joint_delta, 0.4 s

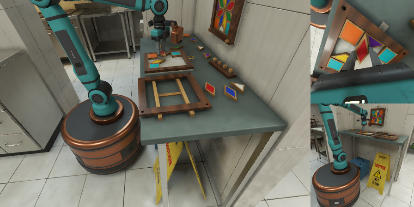R joints 7 -15 119 0 76 38, 497 -54 914, 0 0 -100, 71 71 0, 39. Camera 396 -921 1232, 4 78 -63, 99 -10 -6

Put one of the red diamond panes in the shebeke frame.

R499501501498497501490
